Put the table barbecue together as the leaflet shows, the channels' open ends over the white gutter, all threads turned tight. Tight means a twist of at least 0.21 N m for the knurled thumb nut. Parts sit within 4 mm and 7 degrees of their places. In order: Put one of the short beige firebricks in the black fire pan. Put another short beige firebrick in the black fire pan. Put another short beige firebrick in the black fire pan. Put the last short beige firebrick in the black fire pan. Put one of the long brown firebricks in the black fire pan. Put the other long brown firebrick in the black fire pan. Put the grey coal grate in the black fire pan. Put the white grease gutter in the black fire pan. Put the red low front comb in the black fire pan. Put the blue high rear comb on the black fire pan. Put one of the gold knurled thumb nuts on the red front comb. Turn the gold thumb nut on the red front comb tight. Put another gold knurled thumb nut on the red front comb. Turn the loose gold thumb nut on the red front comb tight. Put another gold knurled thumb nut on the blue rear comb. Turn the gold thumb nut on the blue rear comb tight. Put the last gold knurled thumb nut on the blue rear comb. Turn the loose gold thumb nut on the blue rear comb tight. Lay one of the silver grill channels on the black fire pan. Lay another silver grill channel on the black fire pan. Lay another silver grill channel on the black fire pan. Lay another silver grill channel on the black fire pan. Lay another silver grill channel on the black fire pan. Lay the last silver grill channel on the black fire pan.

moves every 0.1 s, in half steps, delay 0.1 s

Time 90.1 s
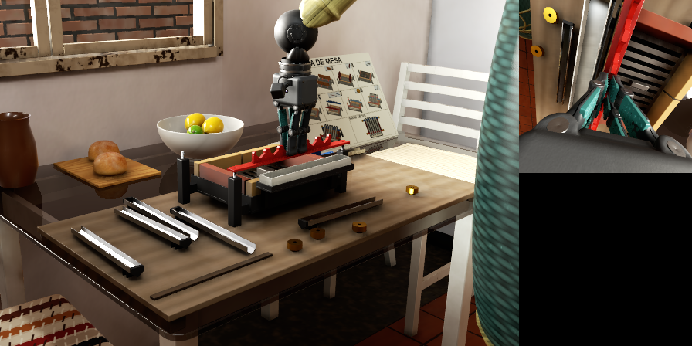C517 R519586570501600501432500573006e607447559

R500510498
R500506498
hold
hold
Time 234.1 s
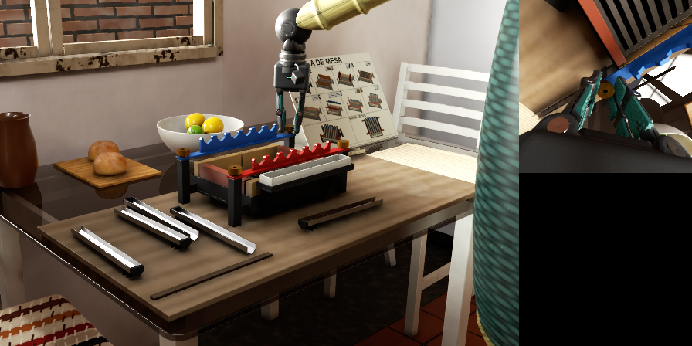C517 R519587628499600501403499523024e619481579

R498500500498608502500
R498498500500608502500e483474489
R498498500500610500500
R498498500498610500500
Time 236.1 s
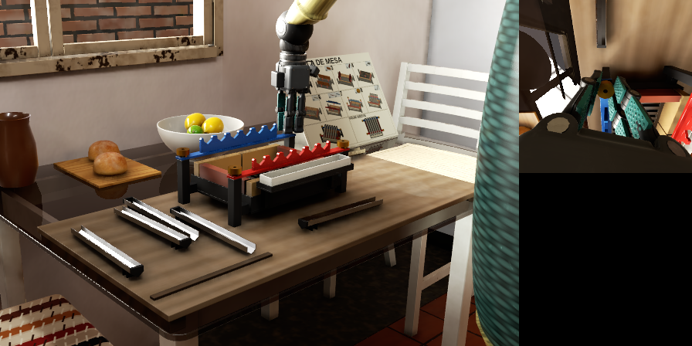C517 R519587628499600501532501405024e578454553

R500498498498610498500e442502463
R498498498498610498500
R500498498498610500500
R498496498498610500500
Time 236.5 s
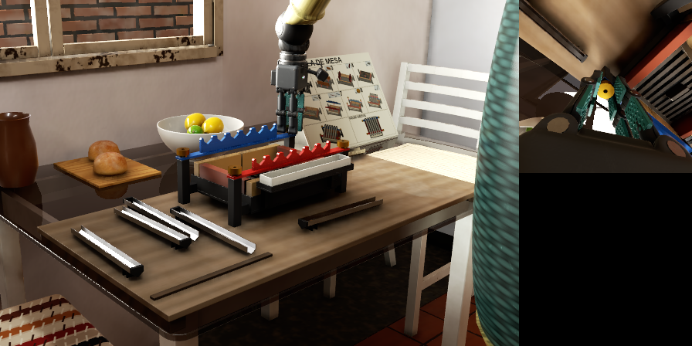C517 R519587628499600501452500412023e565454545

R500496498498592498500
R498496498500566498500e438522459
R498496498500538500500e448520465
R498496498
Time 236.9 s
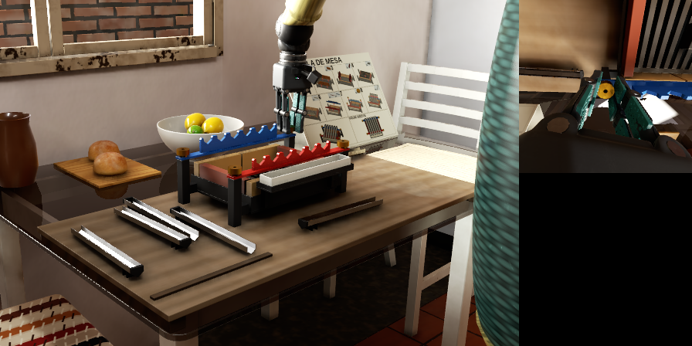C517 R519587628499600501410499456023e553458536

hold
hold
R498496498500500500511
R498496498
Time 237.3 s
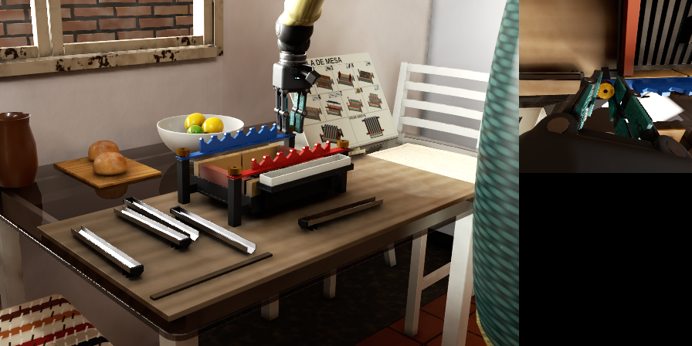C517 R519587628499600501409499459025e549459534

hold
hold
R502502500500490500500
R502502500500464500500e494504498
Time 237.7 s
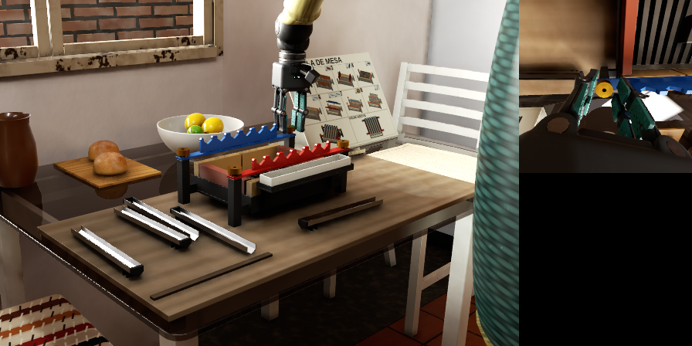C517 R519587628499600501409499458035e549459534

R502500500500436500500
R500498498502412498500
R500498500502396500500
R500498500500390500500
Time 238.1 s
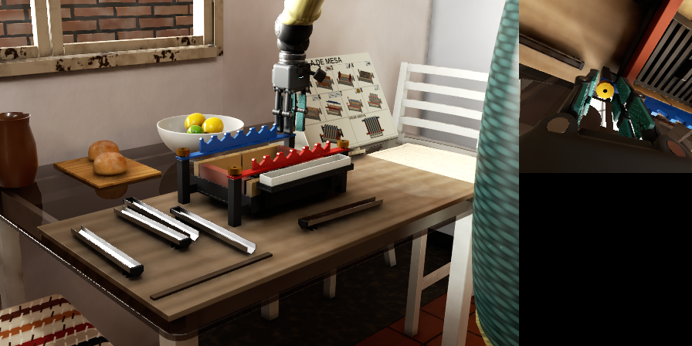C517 R519587628499600501444500417035e552458536

R500498500500390500500
R500500500502390500500e562486539
R500498500502390502500
R502498500500390502500
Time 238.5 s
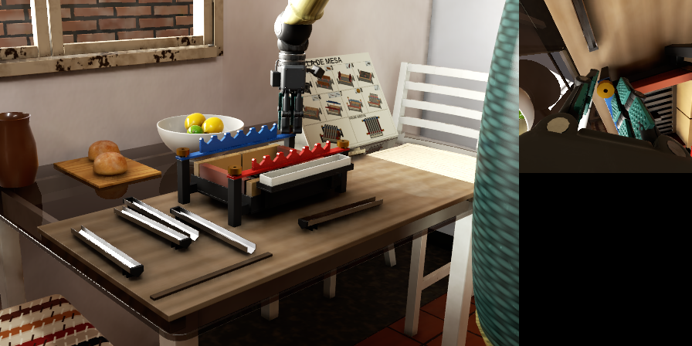C517 R519587628499600501523501403034e564455544

R500498500500390500500
R498498500502390500500
R498498498502390500500
R500498498500390500500e560510539
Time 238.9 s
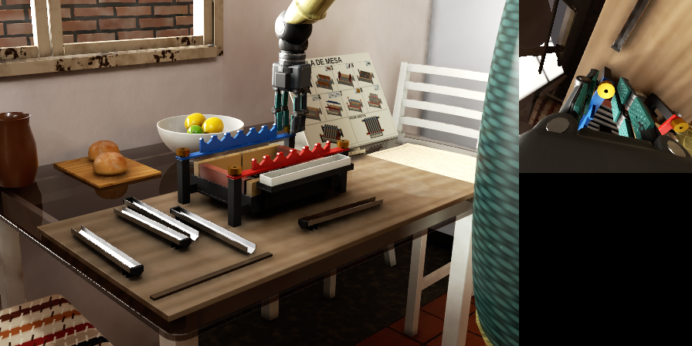C517 R519587628499600501592501461034e579454554

R500500500500390500500
R500500500502390500500
R500500498502390500500
R498498498500390500500e556526537
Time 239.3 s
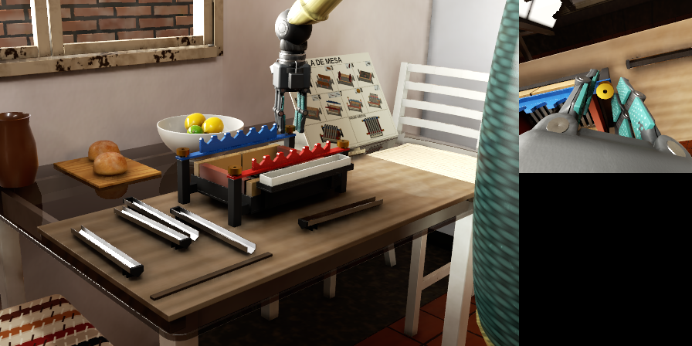C517 R519587628499600501595500532035e588457560

R500500498500390500500
R500500500500390500500
R498498498502390500500
R498498498502390500500
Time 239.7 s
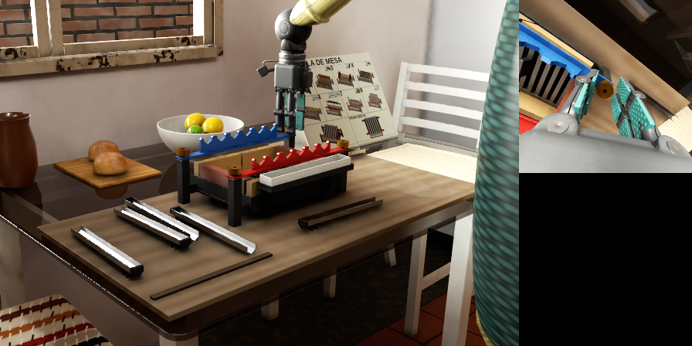C517 R519587628500600501540500592035e599462567

R500500498500390500500e547534528
R500502498500390500500
R500500500500390500500
R498498498500388500500
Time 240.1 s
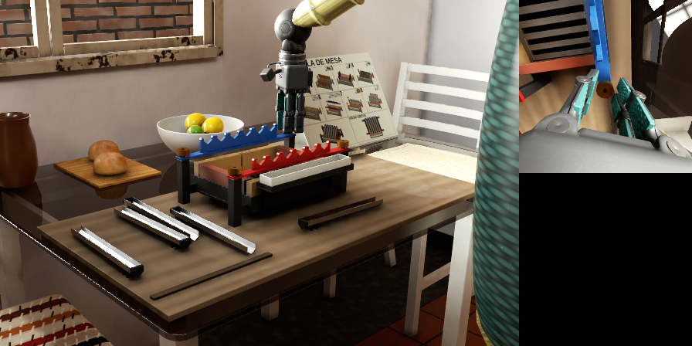C517 R519587628499600501459499591034e608469572

R500498496502388500500e535532520
R500498498502390502500
R500500500500392500500
R500500500500392500500
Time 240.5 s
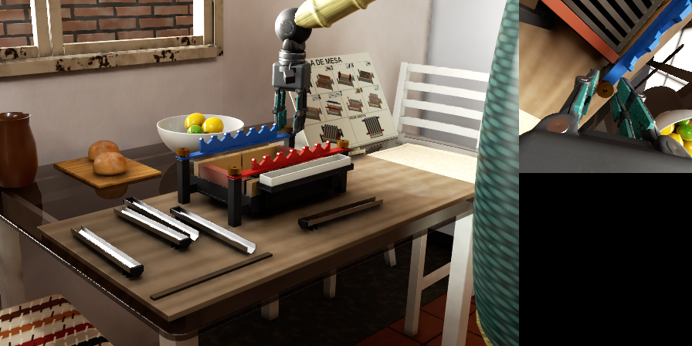C517 R519587628499600501405499531034e615475576

R498500498502394500500e525528513
R500500498502396500500
R502500498500398500500e525538515
R500498498500418500500
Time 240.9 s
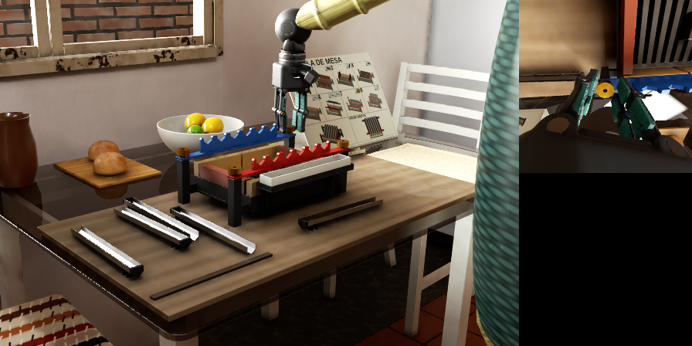C517 R519587628499600501416500445035e621483580

R500500498500444500500
R498498498500470500500
hold
hold
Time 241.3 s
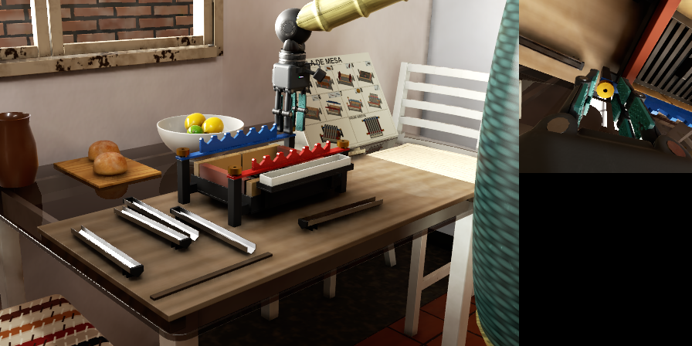C517 R519587628499600500434500425034e622485581

hold
R500498498500500500481
hold
hold
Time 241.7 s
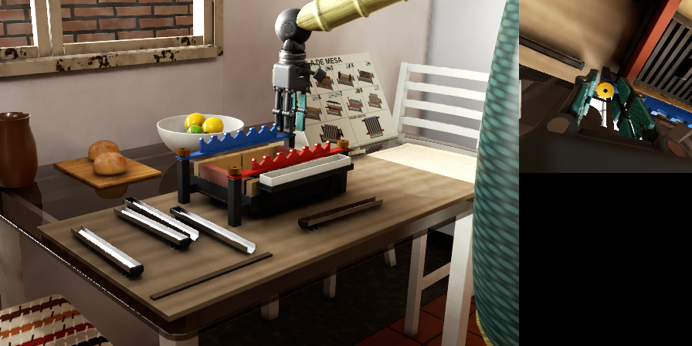C517 R519587628499600500434500425031e622485581

hold
hold
hold
R498500498500516500500e502502500
R498500498500544500500
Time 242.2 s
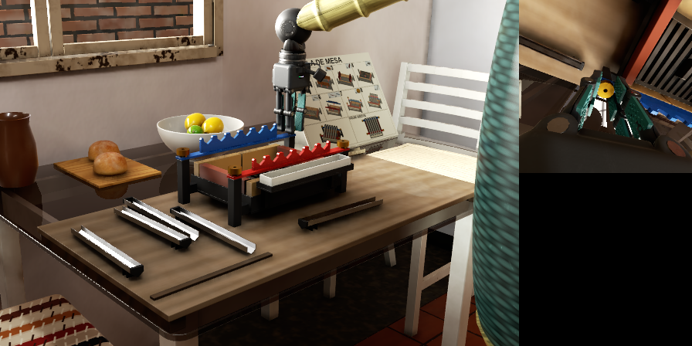C517 R519587628499600500433500426024e622485581

R498500498500570500500
R498500498500592500500e490482494
R498500500500602500500
R498500500498604502500
